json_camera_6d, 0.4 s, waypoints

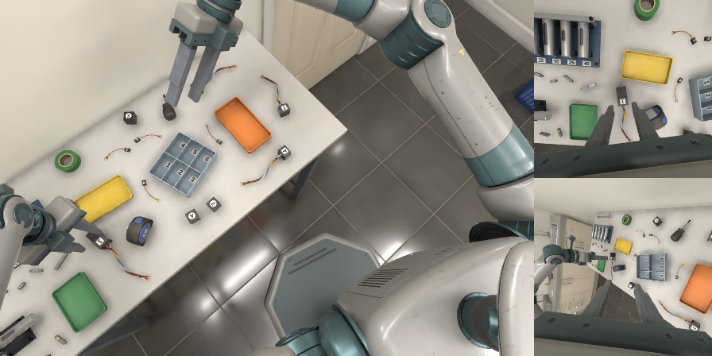R -163 -161 606, -45 70 56, 48 -33 81, 52. L -425 143 725, -3 30 95, 60 -76 26, 41. Base. Camera 840, 3 -30 -95
{"right": {"position": [-0.163, -0.161, 0.606], "rotation": [-0.747, -0.638, 0.186, 0.484, -0.331, 0.810], "gripper": 0.052}, "left": {"position": [-0.425, 0.143, 0.725], "rotation": [-0.800, -0.578, 0.159, 0.599, -0.759, 0.256], "gripper": 0.041}, "base": [0.000, 0.000, 0.000]}

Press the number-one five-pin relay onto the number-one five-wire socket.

{"right": {"position": [-0.163, -0.161, 0.606], "rotation": [-0.747, -0.638, 0.186, 0.485, -0.331, 0.809], "gripper": 0.052}, "left": {"position": [-0.424, 0.137, 0.708], "rotation": [-0.800, -0.577, 0.163, 0.599, -0.758, 0.258], "gripper": 0.041}, "base": [0.000, 0.000, 0.000]}
